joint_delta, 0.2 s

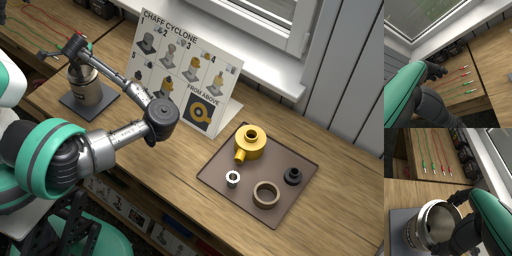R joints 82 31 -71 117 57 -78 42, 448 44 166, 1 -1 -100, 76 65 0, 85, tips 15 -1 125, 23 98 125, 6 99 126, -10 43 55, -22 42 51. L joints 114 74 -74 123 83 -90 47, 452 258 331, 0 0 -100, -100 0 0, 96, tips 15 12 123, 21 -106 124, 4 -106 125, -13 -107 122, -28 -104 102. Torso joints 229. Base. Camera -296 -750 1262, 52 26 -82, 45 -89 0

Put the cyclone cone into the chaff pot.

R487504490501484513501485t502541497i498477501m500480499r500500500l501500500 L499500499500499501500500 B500500500
